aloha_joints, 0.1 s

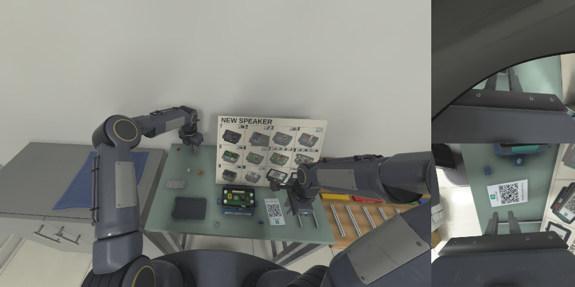R joints -27 17 -34 131 -19 35 -83, 324 -243 71, 0 0 -100, 100 3 0, 21. L joints 6 62 21 62 -43 65 -2, 624 157 22, 3 -1 -100, -46 -89 0, 23. Torso joints 532. Base. Camera 53 5 695, 68 5 -73, 7 -100 0
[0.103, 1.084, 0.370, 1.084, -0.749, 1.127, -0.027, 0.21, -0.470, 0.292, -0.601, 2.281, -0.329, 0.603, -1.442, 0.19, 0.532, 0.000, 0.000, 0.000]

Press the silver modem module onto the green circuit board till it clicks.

[0.097, 1.037, 0.378, 1.126, -0.733, 1.141, -0.015, 0.11, -0.470, 0.291, -0.602, 2.282, -0.330, 0.603, -1.441, 0.19, 0.532, 0.000, 0.000, 0.000]
